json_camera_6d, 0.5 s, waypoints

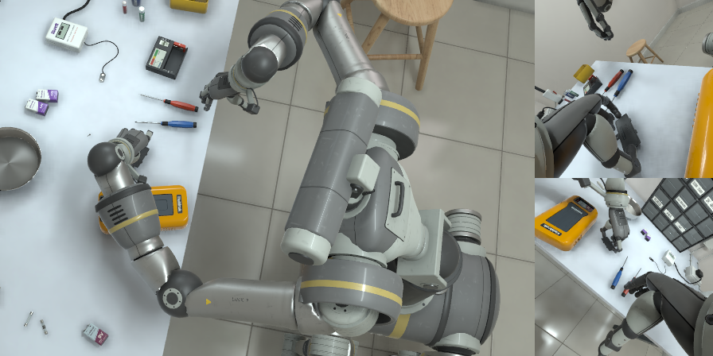R -88 -157 1617, 14 38 91, -98 -10 19, 81, tips 13 -10 103, 18 89 104, 3 90 105, -11 90 102, -24 88 86. L -295 -51 1663, -13 34 93, -44 82 -36, 31, tips 13 -9 92, 13 -69 92, 5 -38 54, -8 -34 49, -18 -34 45. Camera 1587, 14 -33 -93
{"right": {"position": [-0.088, -0.157, 1.617], "rotation": [-0.166, 0.919, -0.357, -0.976, -0.102, 0.190], "gripper": 0.081, "thumb": [0.013, -0.010, 0.103], "index": [0.018, 0.089, 0.104], "middle": [0.003, 0.090, 0.105], "ring": [-0.011, 0.090, 0.102], "little": [-0.024, 0.088, 0.086]}, "left": {"position": [-0.295, -0.051, 1.663], "rotation": [0.887, 0.461, -0.040, -0.443, 0.822, -0.359], "gripper": 0.031, "thumb": [0.013, -0.009, 0.092], "index": [0.013, -0.069, 0.092], "middle": [0.005, -0.038, 0.054], "ring": [-0.008, -0.034, 0.049], "little": [-0.018, -0.034, 0.045]}}

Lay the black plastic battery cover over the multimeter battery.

{"right": {"position": [-0.088, -0.157, 1.618], "rotation": [-0.166, 0.920, -0.356, -0.976, -0.102, 0.191], "gripper": 0.081, "thumb": [0.013, -0.010, 0.103], "index": [0.018, 0.089, 0.104], "middle": [0.003, 0.090, 0.105], "ring": [-0.011, 0.090, 0.102], "little": [-0.024, 0.088, 0.086]}, "left": {"position": [-0.295, -0.054, 1.634], "rotation": [0.987, -0.042, 0.158, 0.092, 0.942, -0.324], "gripper": 0.016, "thumb": [0.013, -0.014, 0.091], "index": [0.014, -0.064, 0.092], "middle": [0.005, -0.037, 0.055], "ring": [-0.008, -0.035, 0.048], "little": [-0.018, -0.034, 0.045]}}
